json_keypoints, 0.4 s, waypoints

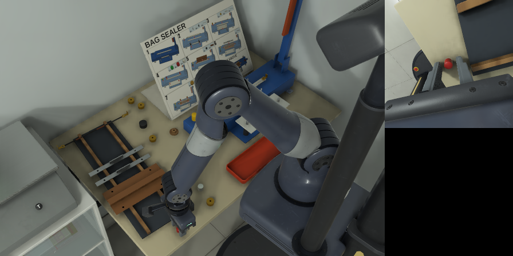R 267 302 19, 0 0 -100, 97 -23 0, 31. Base. Camera -176 714 1185, 44 -47 -76, -73 -68 0
{"arm": {"points": [266.5, 301.4, 139.2, 242.0, 307.6, 19.2, 291.4, 296.0, 19.2]}, "base": [0.0, 0.0, 0.000]}

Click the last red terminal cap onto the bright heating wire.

{"arm": {"points": [266.2, 301.1, 137.2, 242.0, 307.5, 17.2, 291.4, 296.1, 17.3]}}
